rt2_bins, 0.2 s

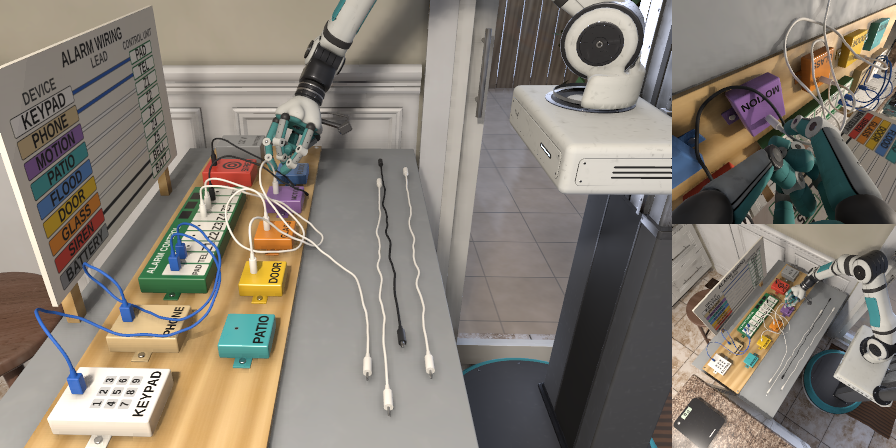R 620 -75 936, 34 58 -74, 83 19 53, 22, tips 0 32 88, 14 -5 146, -5 -9 126, -9 11 147, 18 5 103. Base. Camera 458 944 1377, 4 -87 -49, -100 -4 -1

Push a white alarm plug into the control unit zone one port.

0 118 146 163 138 143 99 214 128 128 128 128 128 128 128 128 128 128 128 128 128 128 128 128 128 128
